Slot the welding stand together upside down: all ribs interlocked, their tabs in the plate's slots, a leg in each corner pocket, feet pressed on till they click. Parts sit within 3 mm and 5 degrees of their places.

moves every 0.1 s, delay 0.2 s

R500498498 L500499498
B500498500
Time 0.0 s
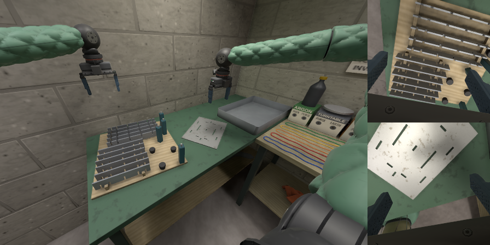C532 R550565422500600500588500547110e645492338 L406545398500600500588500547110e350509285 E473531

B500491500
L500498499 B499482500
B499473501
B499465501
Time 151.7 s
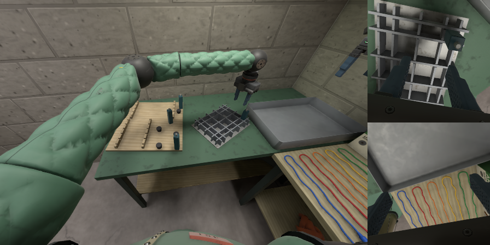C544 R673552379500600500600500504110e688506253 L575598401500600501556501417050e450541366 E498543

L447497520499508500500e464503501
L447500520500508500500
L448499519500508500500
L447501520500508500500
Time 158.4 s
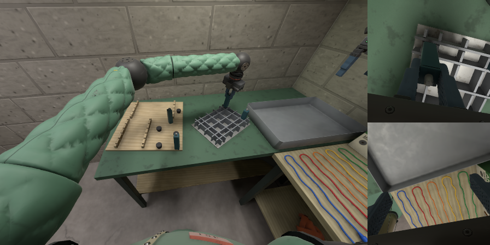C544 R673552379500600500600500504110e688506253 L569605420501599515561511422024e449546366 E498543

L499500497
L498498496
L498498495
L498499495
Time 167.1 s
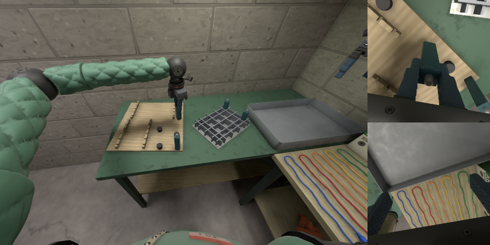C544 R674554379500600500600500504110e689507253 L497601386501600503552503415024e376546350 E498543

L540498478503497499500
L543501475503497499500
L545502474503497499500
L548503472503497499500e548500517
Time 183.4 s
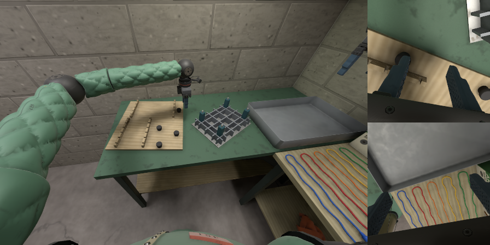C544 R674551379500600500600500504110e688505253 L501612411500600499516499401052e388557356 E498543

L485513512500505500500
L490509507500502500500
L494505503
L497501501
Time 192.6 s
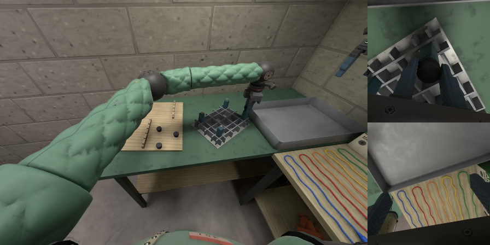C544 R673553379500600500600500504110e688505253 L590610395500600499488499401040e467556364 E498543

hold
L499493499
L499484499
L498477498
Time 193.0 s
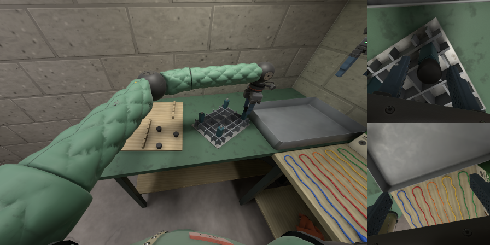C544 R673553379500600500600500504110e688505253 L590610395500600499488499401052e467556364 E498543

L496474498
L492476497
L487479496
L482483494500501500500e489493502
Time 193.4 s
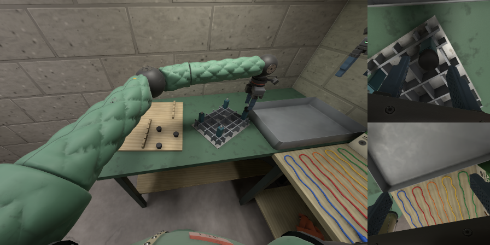C544 R673553379500600500600500504110e688506253 L590601395500600500488500401052e466552364 E498543

L477486493
L470489491
L466493490500501500500
L460496489
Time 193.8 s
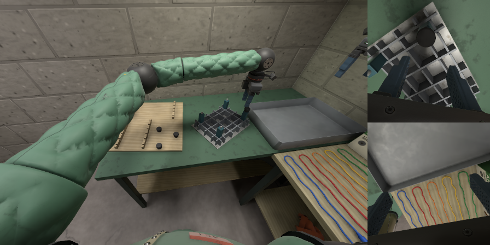C544 R673553379500600500600500504110e688506253 L582596393500600500487500401052e459549365 E498543

L456499488500501500500e464504503
L452502487e459505502
L448504486500502500500e455505500
L446507485
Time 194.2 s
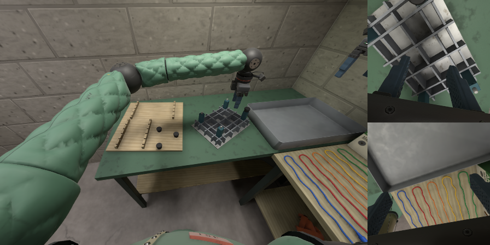C544 R673553379500600500600500504110e688506253 L566595388500600500485500401052e443550367 E498543

L445508485499502501500
L445510485
L447510485499502500500
L446512485500502500500e450509489
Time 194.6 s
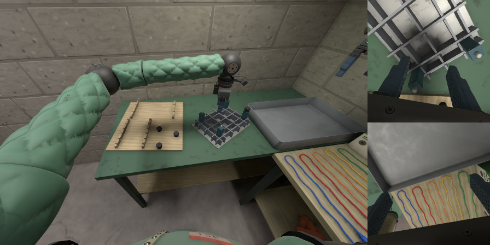C544 R673552379500600500600500504110e688506253 L544598382500600500483500401052e421551365 E498543

L446513485
L446514485500501501500
L446515485499502500500
L448517486
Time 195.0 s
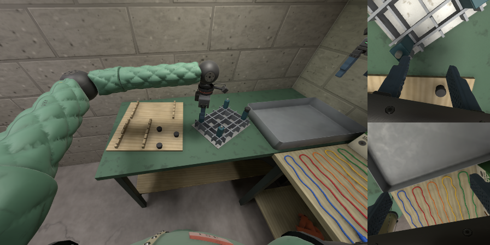C544 R673553379500600500600500504110e689506253 L523604376500600500481501402052e400554360 E498543

L452518487500501500500
L458519488500501501500e464509482
L464519490
L472519492
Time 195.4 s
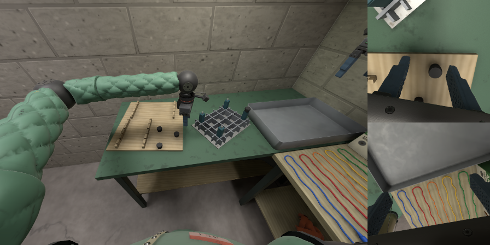C544 R674553380500600500600500504110e689506253 L501612370500600500479500402052e376560350 E498543

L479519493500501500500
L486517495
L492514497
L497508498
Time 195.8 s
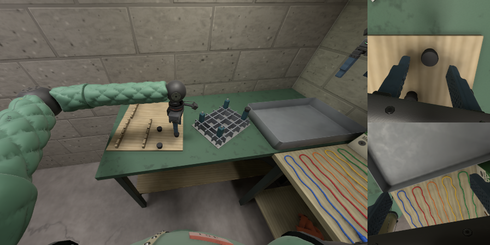C544 R674553380500600500600500504110e689506253 L492620368500600500478500403052e368563345 E498543

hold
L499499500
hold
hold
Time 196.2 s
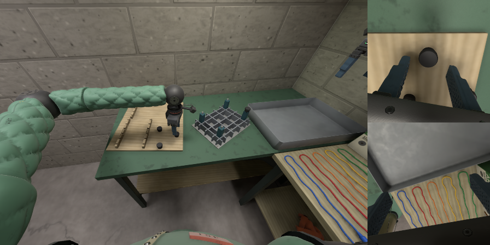C544 R674553380500600500600500504110e689506253 L491623368500600500478500403052e367566344 E498543

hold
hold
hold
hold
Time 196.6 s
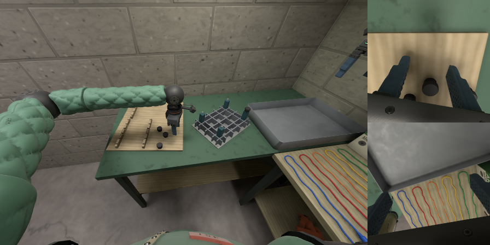C544 R674553380500600500600500504110e689506253 L491623368500600500478500403052e367566344 E498543

L498498499
L492496498
L484494497
L479493497
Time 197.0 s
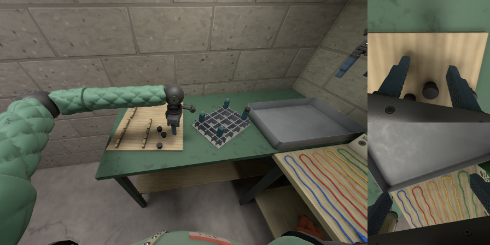C544 R674553380500600500600500504110e689506253 L490623368500600500478500403052e366566344 E498543

L478493497
L479495497
L480497497
L481500498e488497491
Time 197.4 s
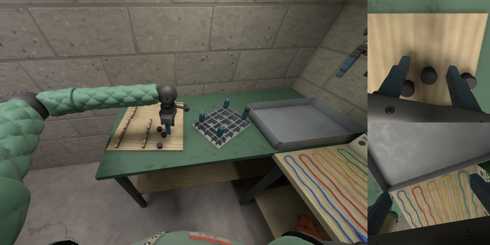C544 R674553380500600500600500504110e689506253 L481620367500600500478500403052e358564338 E498543

L483502498
L487505498
L493506498
L497504499
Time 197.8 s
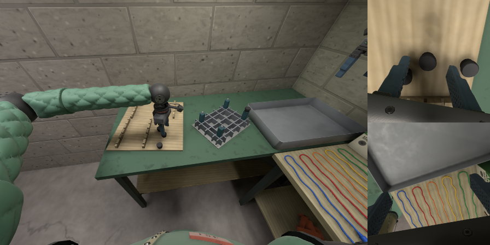C544 R674553380500600500600500504110e689506253 L475621366500600500478500402052e354563334 E498543

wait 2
L499499499
L499500499500501500500
L497502500500506500500
L496505501500512500500
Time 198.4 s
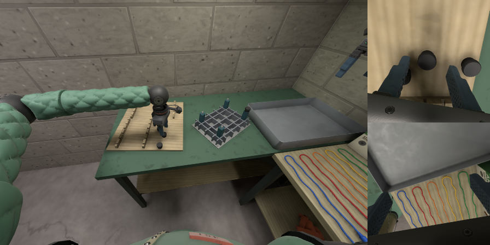C544 R674553380500600500600500504110e689506253 L474623366500600500478500403052e352564333 E498543

L496507501500515500500
L497509500500515500500
L498512500500512500500
L499516499500508500500
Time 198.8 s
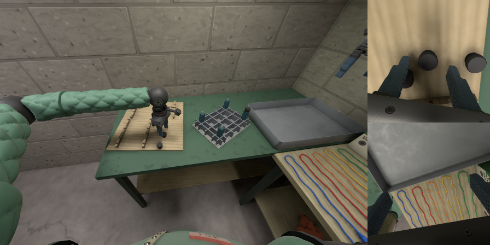C544 R674553380500600500600500504110e689506254 L473625367500600500464500407052e352565333 E498543

L499516499
L499513499
L499507499
hold
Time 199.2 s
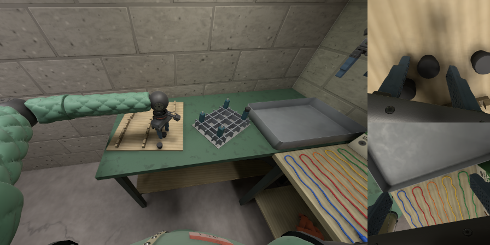C544 R674553380500600500600500504110e689506253 L473631367500600499453499412052e352568332 E498543

hold
hold
L499499499500500500460
L499499499500500500460
L499499499500500500460
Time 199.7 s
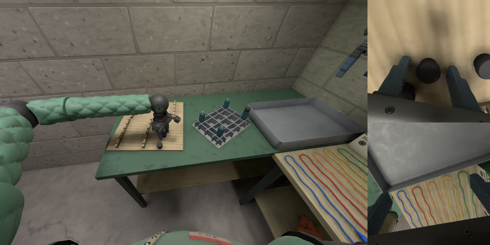C544 R674553380500600500600500504110e689506253 L473633367500600500453499412052e352569332 E498543

L499498499500500500490
L499498499500500500490
L499499499500500499490
hold
hold
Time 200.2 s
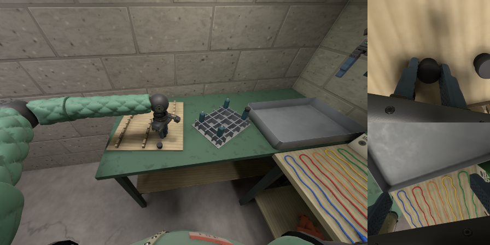C544 R674553380500600500600500504110e689506253 L473633367500600499453499412029e352569332 E498543

hold
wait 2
L500489500
L501479500
L503471501e506486507
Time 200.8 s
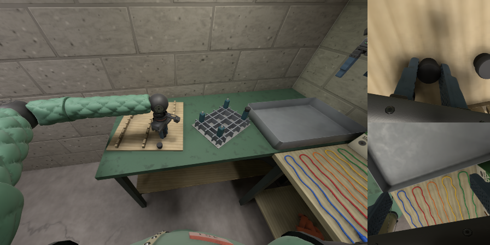C544 R674553380500600500600500504110e689506253 L473633367500600499453500412029e352569332 E498543

L505469503e508483509
L509470504500499500500
L512471506
L516474508
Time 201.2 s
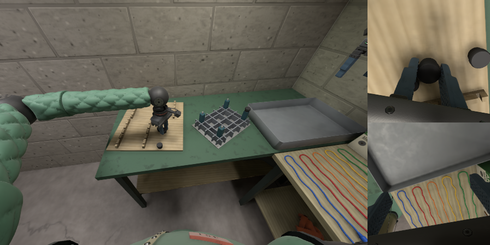C544 R674553380500600500600500504110e689506253 L475623368500600499453500412029e353564334 E498543

L519475511
L523478512501499500500
L526480514
L529482516500499500500
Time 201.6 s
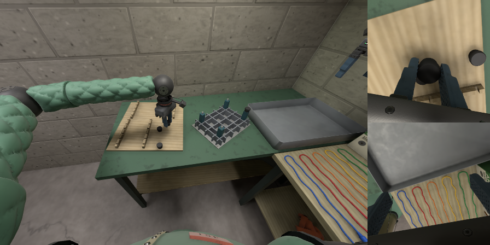C544 R674553380500600500600500504110e689506253 L482612372500600499454499411029e361558341 E498543

L532484518500499500500
L535487519e539492523
L538489520501499500500
L541490522501498499500
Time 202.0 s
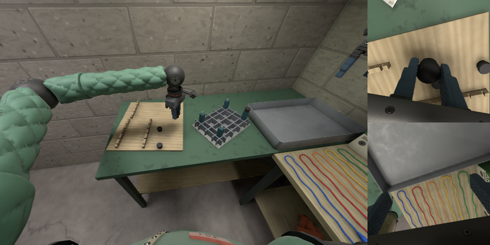C544 R674553380500600500600500504110e689506253 L493606378500600499455499410029e371556347 E498543

L544492524
L546495526500499500500
L547496526500499500500e554500519
Re497494507 L550497527501498499500e558499518
